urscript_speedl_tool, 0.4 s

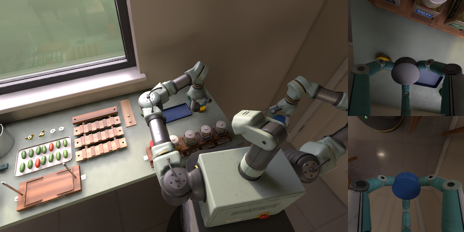R 565 822 674, 6 100 3, 10 -4 99, 52, tips 0 -33 139, 29 18 137, -29 18 138. L 123 823 768, 0 100 -1, -38 -1 -93, 52, tips 0 33 139, 28 -18 137, -30 -19 138. Base. Camera 929, 1 76 65, 100 -1 0

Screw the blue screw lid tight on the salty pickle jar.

speedl(in_tool([0.001, 0.001, 0.000, 0.00, 0.00, 0.00]), a=5) # right
rq_move(188) # right
set_thumb([0.000, 0.000, 0.000]) # right
set_index([0.000, 0.000, 0.000]) # right
set_middle([0.000, 0.000, 0.000]) # right
speedl(in_tool([0.000, 0.000, 0.000, 0.00, 0.00, 0.00]), a=5) # left
rq_move(189) # left
set_thumb([0.000, 0.000, 0.000]) # left
set_index([0.000, 0.000, 0.000]) # left
set_middle([0.000, 0.000, 0.000]) # left
set_base([-0.005, -0.006, -0.151])
